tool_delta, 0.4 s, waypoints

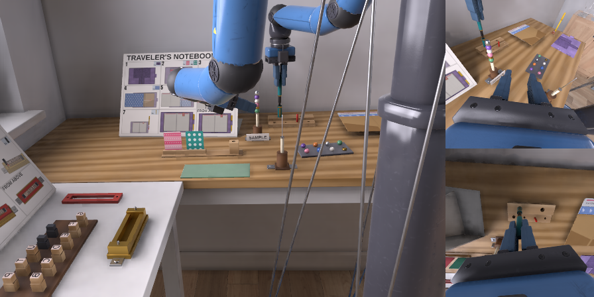R 184 344 1404, 0 100 0, 99 0 17, 13. L 53 341 1125, 78 45 44, 49 1 -87, 36. Base. Camera 495, -2 39 92, 100 5 0

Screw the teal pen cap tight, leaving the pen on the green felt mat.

R500501511500500500487 B500500500
